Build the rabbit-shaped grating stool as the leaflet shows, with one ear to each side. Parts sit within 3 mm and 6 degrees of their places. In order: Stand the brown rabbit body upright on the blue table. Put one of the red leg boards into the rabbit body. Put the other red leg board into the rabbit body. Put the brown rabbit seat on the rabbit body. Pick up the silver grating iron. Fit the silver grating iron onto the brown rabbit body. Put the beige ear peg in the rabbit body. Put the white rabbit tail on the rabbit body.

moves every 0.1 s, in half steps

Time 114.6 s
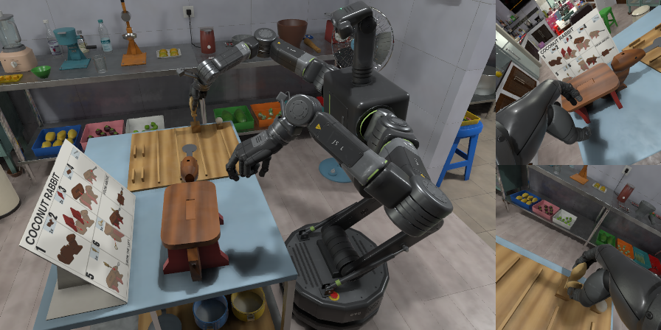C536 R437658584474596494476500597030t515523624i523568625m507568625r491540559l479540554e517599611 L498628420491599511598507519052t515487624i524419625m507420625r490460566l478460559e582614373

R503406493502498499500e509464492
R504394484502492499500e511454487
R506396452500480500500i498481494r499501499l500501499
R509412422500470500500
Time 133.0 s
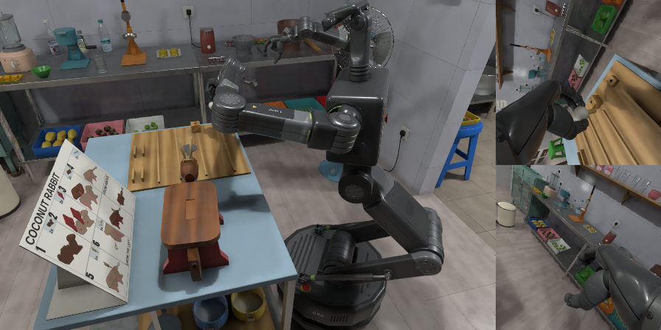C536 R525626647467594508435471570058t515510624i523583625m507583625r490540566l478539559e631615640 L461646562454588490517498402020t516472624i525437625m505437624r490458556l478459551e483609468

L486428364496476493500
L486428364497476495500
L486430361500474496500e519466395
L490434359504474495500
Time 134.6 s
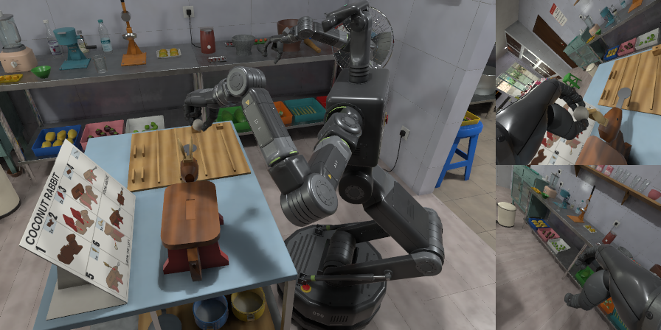C536 R525626647467594508435471570058t515510624i523583625m507583625r490540566l478539559e631616640 L463610451470595513581532452020t516472624i525437625m505437624r490457556l478459551e530620384

L515510342544470480500
L514522345546472475500e600550477
L512536346548474471500e590550486
L512544348549476468500e570544493
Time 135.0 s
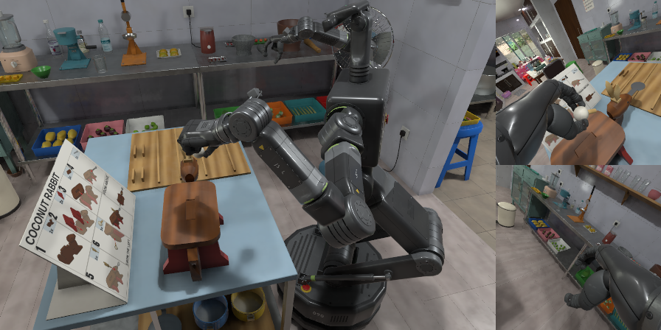C536 R526626647467594508435471570058t515510624i523583625m507583625r490540566l478539559e631616640 L466614426480592534592530474020t516472624i525437625m505437624r490457556l478459551e550630378

L513550350550476467500e555536498
L513554350550476467500
L512554353550476467500
L512556353549478466500
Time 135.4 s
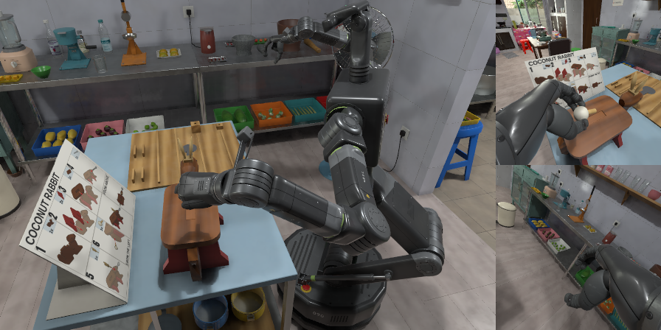C536 R526626647467594508435471570058t515510624i523583625m507583625r490540566l478539559e631616640 L469624394492576565599511500020t516472624i525437625m505437624r490457556l478459551e559635378

L513560355549478466500
L508566369545480470500
L503580389538482475500
L495592419528486481500
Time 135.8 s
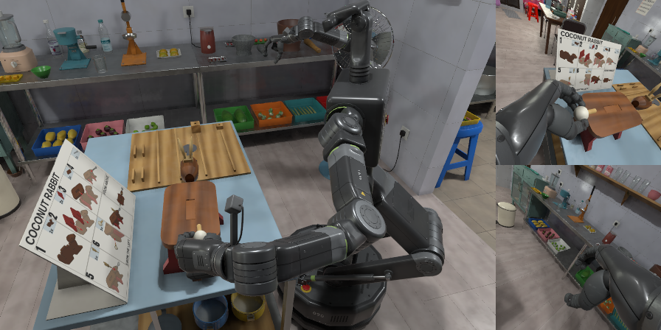C536 R526626647467594508435471570058t515510624i523583625m507583625r490540566l478539559e631616640 L471636373495557582599492511020t516472624i525437625m505437624r490457556l478459551e556633378

L488600449518490487500
L481602476509494492500
L478602495t501468487i496518494m500514494e476526507
L479594503
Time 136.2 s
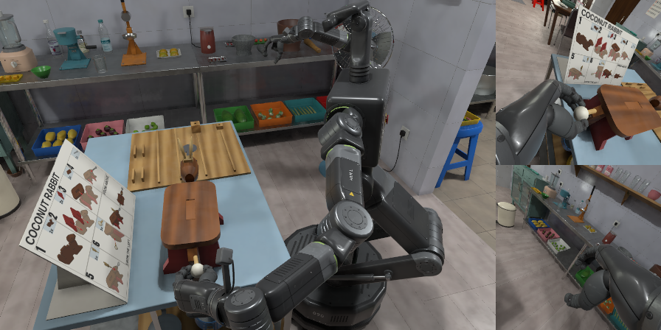C536 R526626647467594508435471570058t515510624i523583625m507583625r490540566l478539559e631616640 L468655366495549587598484515020t515472624i524437625m505437624r490457556l478459551e550635379

L480584505
L486562504
L492532502
L497508502
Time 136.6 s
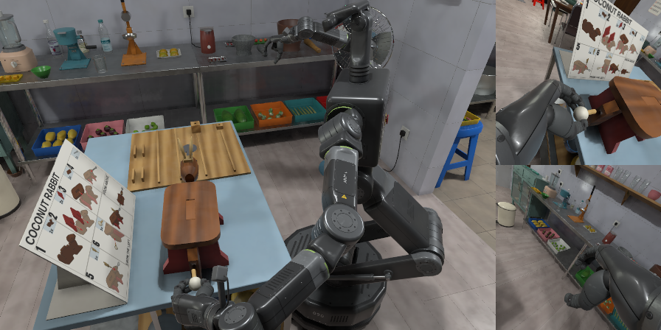C536 R525626647467594508435471570058t515510624i523583625m507583625r490540566l478539559e631616640 L465668366495549587598484515020t515472624i523437626m505436624r490457556l478459551e547639380

hold
hold
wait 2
L498498504
L497498507
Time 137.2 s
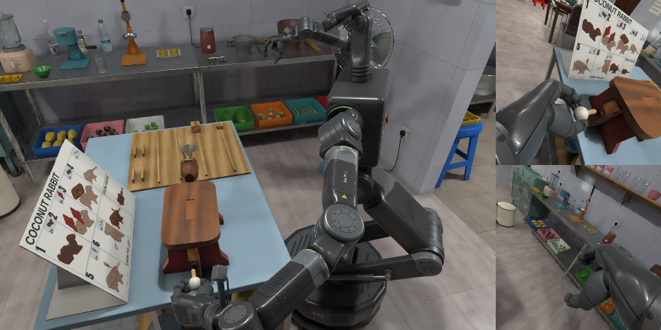C536 R526626647467594508435471570058t515510624i523583625m507583625r490540566l478539559e631616640 L465668366495550587598484515020t515472624i523437626m505436624r490457556l478459551e547639380

L497498507
hold
hold
L498498508497506499500
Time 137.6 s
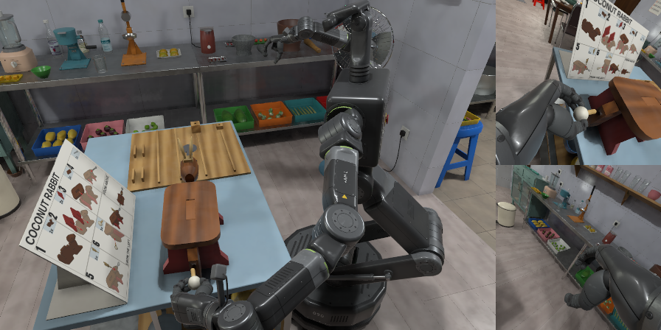C536 R526626647467594508435471570058t515510624i523583625m507583625r490540566l478539559e631616640 L465668367495550587598484515020t515472624i523437626m505436624r490457556l478459551e547639380

L498498513495510499500
L497498518495512499500
L496498516495512499500
L497500514
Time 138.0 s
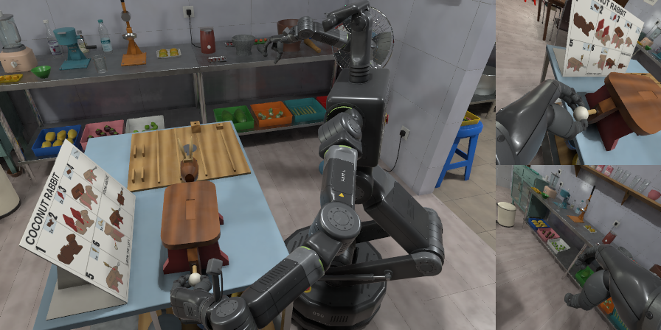C536 R526626647467594508435471570058t515510624i523583625m507583625r490540566l478539559e631616640 L464668370502553585598484508020t515472624i523437626m505436624r490457556l478459551e545638381

L496502509
L498506508
L497504507
L497504507
